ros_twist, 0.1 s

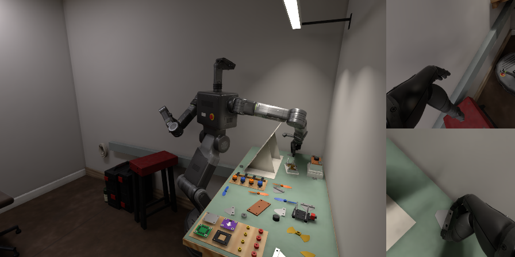R 492 -325 864, 0 0 -100, 77 64 0, 37, tips 15 11 125, 15 83 125, 6 44 72, -10 40 64, -21 39 58. L -100 492 953, 0 0 -100, -100 0 0, 96, tips 15 12 123, 21 -106 124, 4 -106 125, -13 -107 122, -28 -104 102. Base. Camera -978 -1172 1463, 52 81 -25, 84 -54 0

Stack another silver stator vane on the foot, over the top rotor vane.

right_twist: {linear: {x: -0.002, y: -0.005, z: 0.030}, angular: {x: 0.00, y: 0.00, z: 0.00}}
right_gripper: {position: 0.022}
right_thumb: {thumb_x: 0.000, thumb_y: 0.000, thumb_z: 0.000}
right_index: {index_x: 0.000, index_y: 0.000, index_z: 0.000}
right_middle: {middle_x: 0.000, middle_y: 0.000, middle_z: 0.000}
right_ring: {ring_x: 0.000, ring_y: 0.000, ring_z: 0.000}
right_little: {little_x: 0.000, little_y: 0.000, little_z: 0.000}
left_twist: {linear: {x: 0.000, y: 0.000, z: 0.000}, angular: {x: 0.00, y: 0.00, z: 0.00}}
left_gripper: {position: 0.096}
left_thumb: {thumb_x: 0.000, thumb_y: 0.000, thumb_z: 0.000}
left_index: {index_x: 0.000, index_y: 0.000, index_z: 0.000}
left_middle: {middle_x: 0.000, middle_y: 0.000, middle_z: 0.000}
left_ring: {ring_x: 0.000, ring_y: 0.000, ring_z: 0.000}
left_little: {little_x: 0.000, little_y: 0.000, little_z: 0.000}
cmd_vel: {linear: {x: 0.000, y: 0.000}, angular: {z: 0.00}}
